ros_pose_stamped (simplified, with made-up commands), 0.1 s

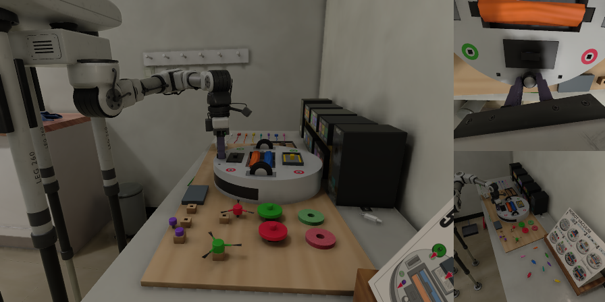R 582 71 96, 1 0 -100, 24 -97 0, 27. Base. Camera 720 -696 339, -15 95 -29, 99 15 -2
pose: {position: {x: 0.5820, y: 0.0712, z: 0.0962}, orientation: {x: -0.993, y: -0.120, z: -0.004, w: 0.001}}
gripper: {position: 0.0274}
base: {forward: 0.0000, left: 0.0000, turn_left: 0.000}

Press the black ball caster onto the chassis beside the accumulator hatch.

pose: {position: {x: 0.5812, y: 0.0716, z: 0.0952}, orientation: {x: -0.993, y: -0.120, z: 0.002, w: -0.001}}
gripper: {position: 0.0424}
